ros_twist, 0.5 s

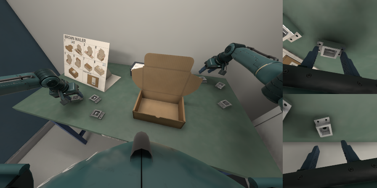R 695 -454 79, 48 5 -88, -9 100 1, 58. L 494 400 28, 36 11 -93, -30 95 0, 58. Base. Head 0 46. Camera 110 0 447, 70 0 -72, 0 -100 0

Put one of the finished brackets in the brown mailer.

right_twist: {linear: {x: 0.000, y: 0.000, z: 0.000}, angular: {x: 0.00, y: 0.00, z: 0.00}}
right_gripper: {position: 0.058}
left_twist: {linear: {x: 0.001, y: 0.000, z: -0.002}, angular: {x: 0.00, y: 0.02, z: 0.00}}
left_gripper: {position: 0.019}
cmd_vel: {linear: {x: 0.000, y: 0.000}, angular: {z: 0.000}}
head: {pan: 0.00, tilt: 0.00}
